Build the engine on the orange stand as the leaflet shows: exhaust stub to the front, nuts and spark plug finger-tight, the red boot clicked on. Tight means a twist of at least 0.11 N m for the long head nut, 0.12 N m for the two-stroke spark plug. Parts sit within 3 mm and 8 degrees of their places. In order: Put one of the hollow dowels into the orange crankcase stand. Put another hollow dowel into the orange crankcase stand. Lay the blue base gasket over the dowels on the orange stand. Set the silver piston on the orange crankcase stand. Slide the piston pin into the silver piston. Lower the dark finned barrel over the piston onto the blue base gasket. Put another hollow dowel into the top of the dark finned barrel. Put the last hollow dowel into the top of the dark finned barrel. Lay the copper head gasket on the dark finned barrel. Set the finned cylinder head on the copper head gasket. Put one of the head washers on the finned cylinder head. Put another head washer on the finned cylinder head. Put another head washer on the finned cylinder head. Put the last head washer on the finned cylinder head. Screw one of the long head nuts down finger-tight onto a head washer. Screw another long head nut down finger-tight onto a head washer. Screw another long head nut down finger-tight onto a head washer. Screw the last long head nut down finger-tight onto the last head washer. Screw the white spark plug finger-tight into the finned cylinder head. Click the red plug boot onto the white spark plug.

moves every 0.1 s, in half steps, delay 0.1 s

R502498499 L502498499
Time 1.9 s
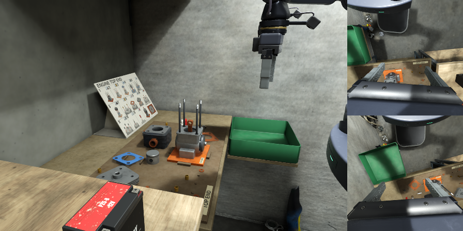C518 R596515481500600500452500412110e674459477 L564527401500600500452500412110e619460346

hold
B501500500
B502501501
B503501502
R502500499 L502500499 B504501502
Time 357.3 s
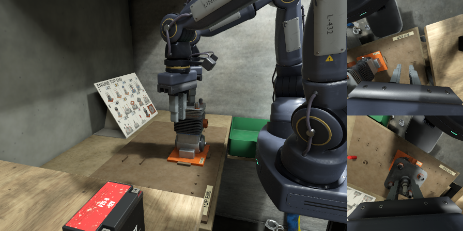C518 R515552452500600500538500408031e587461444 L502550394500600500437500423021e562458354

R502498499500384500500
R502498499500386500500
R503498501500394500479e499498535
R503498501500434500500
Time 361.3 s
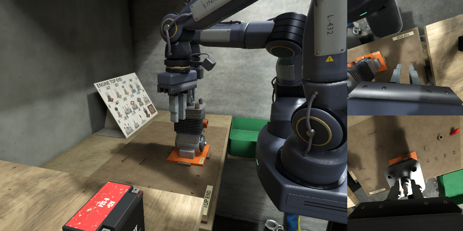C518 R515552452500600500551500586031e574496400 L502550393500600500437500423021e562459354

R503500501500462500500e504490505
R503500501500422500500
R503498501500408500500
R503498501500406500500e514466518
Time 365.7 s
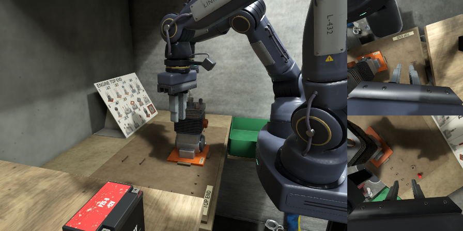C518 R515554506500600499441501581035e559478441 L502550394500600500437500423021e562458354

R502570579501490502500e457534565
R501576573501490502500
R504584563500492500500
R503586551500492500500
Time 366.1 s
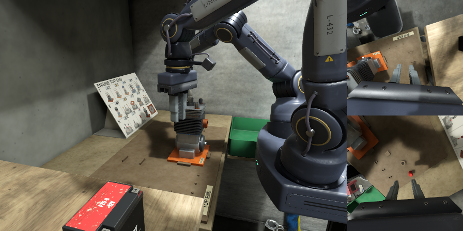C518 R516573525500600499435501576035e548487459 L502550394500600500437500423021e562459354

R502580532
R502570516
R502548506
R503528501e487518501
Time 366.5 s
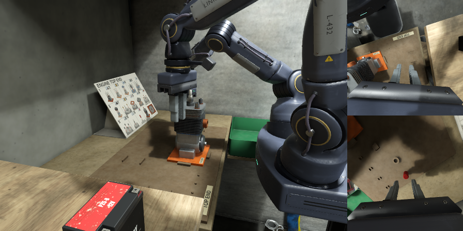C518 R516588530500600499433501574035e543494465 L502550394500600500437500423021e562459354

R501510497
R502502499
hold
hold
hold
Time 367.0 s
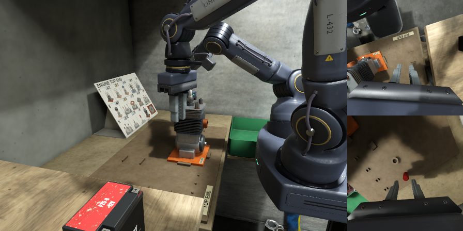C518 R516590530500600500433500574035e542496465 L502550394500600500437500423021e562458354

hold
hold
R499498498
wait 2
R502498499
hold
R502500499
R502508499
R501520502500498500500
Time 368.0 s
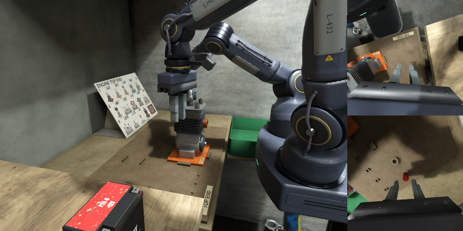C518 R515590529500600500433500574035e542496465 L502550394500600500437500423021e562458354

R501534502
R500542500
R502538499
R502532499501500502500
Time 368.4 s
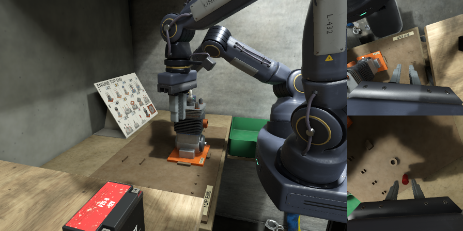C518 R515597530500600500432501574035e541499467 L502550394500600500437500423021e562458354

R502520499
R502512499
hold
hold
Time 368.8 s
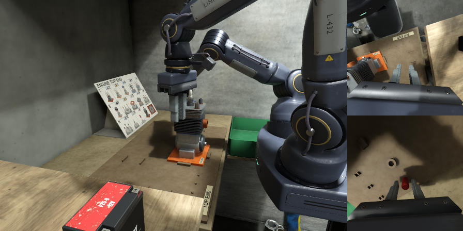C518 R515602530500600500432500574035e540501468 L502550394500600500437500423021e562458354

R502498499500500500474
hold
hold
hold
hold
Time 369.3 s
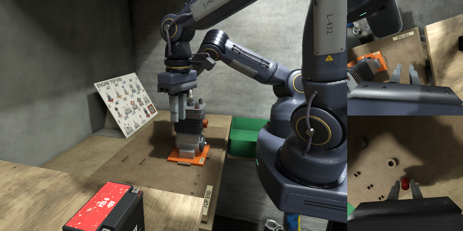C518 R515602530500600500432500574022e539502468 L502550394500600500437500423021e562458354

hold
hold
hold
R502486499
R502470499
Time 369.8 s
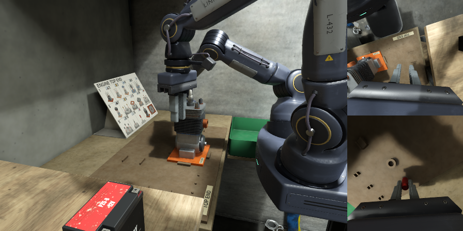C518 R515602530500600500432500574018e539502468 L502550394500600500437500423021e562458354

R501444497e510478483
R501422493
R501406480
R503402469
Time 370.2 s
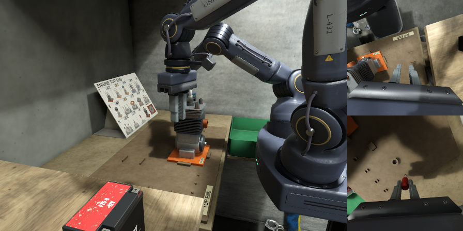C518 R515588529500600500432500574018e542496465 L502550394500600500437500423021e562458354

R502402458
R503408449e533460448
R501412439
R501416433
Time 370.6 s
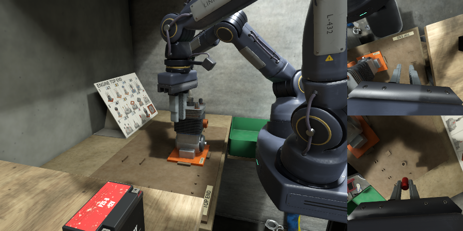C518 R515568519499600500432500574019e550485455 L502550394500600500437500423021e562458354

R501420428
R502424424
R503428421e541480442
R502430415
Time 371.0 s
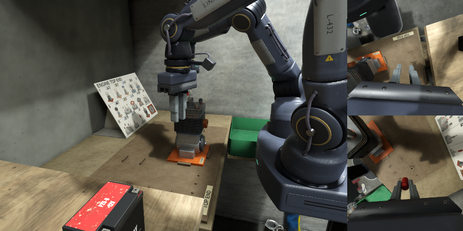C518 R515551503500600500432500574019e560477443 L502550394500600500437500423021e562458354

R501438416
R501438411
R503444410
R502446409
